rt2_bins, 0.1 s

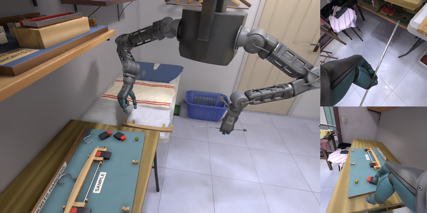R 489 -217 950, 3 36 -93, 99 -11 0, 29, tips 15 17 125, 15 77 125, 6 44 74, -10 40 66. L 213 235 825, -55 -13 -83, -83 -5 56, 0, tips 15 -43 124, 21 -54 125, 5 -52 125, -12 -49 122. Base. Camera 1095 288 1500, -73 -39 -56, -50 87 4

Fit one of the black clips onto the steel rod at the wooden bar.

0 137 125 124 129 128 129 178 128 128 128 128 128 128 128 128 128 128 128 128 127 125 124 128 132 124 255 128 128 128 128 128 128 128 128 128 128 128 128 128 128 128
